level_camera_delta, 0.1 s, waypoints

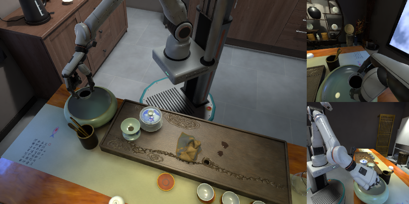R -339 781 698, 30 86 -41, -80 -1 -60, 35, tips 21 28 177, 21 105 178, 9 64 89, -15 60 80, -31 60 72. Camera 1623, 0 78 63, 100 -1 0

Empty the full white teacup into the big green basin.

R500500500500500500484t501511498i501490498m500500500r500500500l501499500
